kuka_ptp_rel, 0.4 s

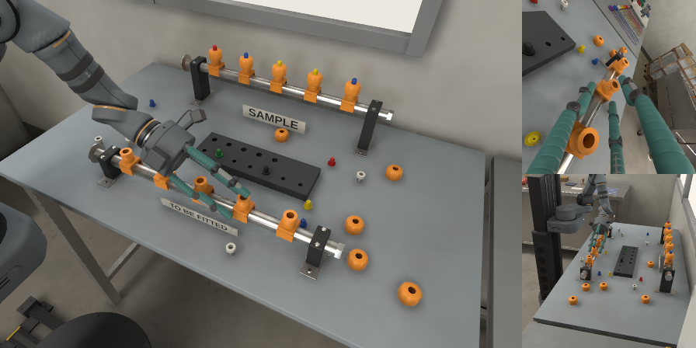R joints -44 94 33 125 -143 55 -124, 367 -388 87, 0 -89 -46, -1 -46 89, 54. Torso joints 674. Base. Camera -5 -618 600, 64 30 -71, 43 -90 1

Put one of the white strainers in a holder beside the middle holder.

PTP_REL {A1 2.34, A2 -2.08, A3 -6.16, A4 0.55, A5 5.80, A6 -4.58, A7 -4.08}
